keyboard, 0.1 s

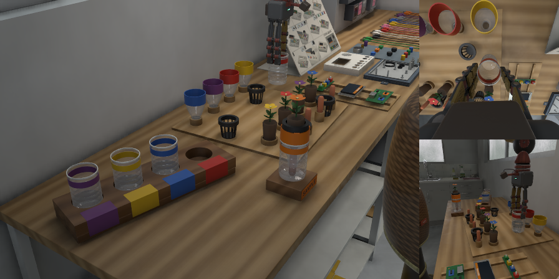R 212 458 1437, -1 100 0, 54 0 84, 56. Base. Camera 614, -1 47 88, 100 3 0

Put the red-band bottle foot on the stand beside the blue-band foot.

> a9 r15 s16 e1 x2
